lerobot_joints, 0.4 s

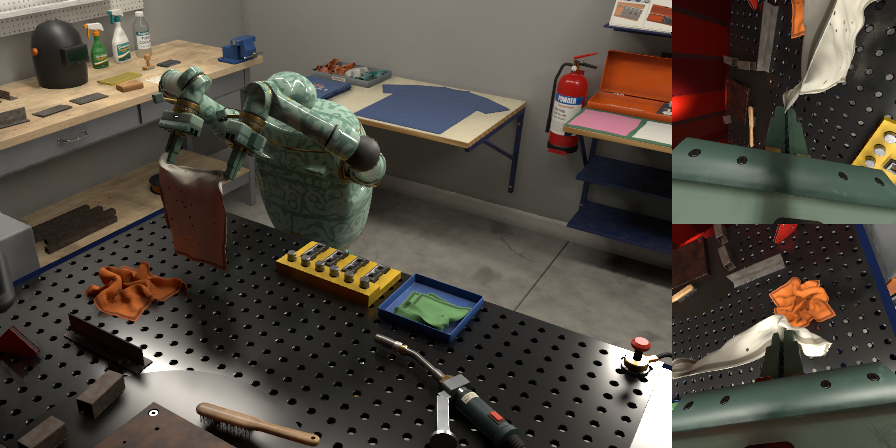R joints 150 16 -97 77 -112 99 -146, 624 -53 326, 60 7 -80, -3 -99 -11, 3. L joints 139 30 -79 86 124 -119 6, 620 151 332, 63 0 -78, -78 0 -63, 2. Torso joints 171. Base. Camera 1786 1235 1026, -74 -49 -47, -56 83 1
{"right_j1.pos": 149.8, "right_j2.pos": 16.5, "right_j3.pos": -97.2, "right_j4.pos": 76.7, "right_j5.pos": -111.5, "right_j6.pos": 98.8, "right_j7.pos": -145.6, "right_grip.pos": 2, "left_j1.pos": 138.9, "left_j2.pos": 29.6, "left_j3.pos": -79.1, "left_j4.pos": 86.0, "left_j5.pos": 124.0, "left_j6.pos": -119.3, "left_j7.pos": 5.7, "left_grip.pos": 2, "t1.pos": 171.3, "forward.pos": 0.0, "left.pos": 0.0, "turn_left.pos": 0.0}

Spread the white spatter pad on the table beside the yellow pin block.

{"right_j1.pos": 145.6, "right_j2.pos": 19.5, "right_j3.pos": -96.0, "right_j4.pos": 75.5, "right_j5.pos": -107.8, "right_j6.pos": 95.8, "right_j7.pos": -156.5, "right_grip.pos": 0, "left_j1.pos": 136.8, "left_j2.pos": 28.0, "left_j3.pos": -79.2, "left_j4.pos": 83.3, "left_j5.pos": 122.6, "left_j6.pos": -118.4, "left_j7.pos": 4.0, "left_grip.pos": 0, "t1.pos": 171.3, "forward.pos": -0.1, "left.pos": -0.3, "turn_left.pos": 0.0}
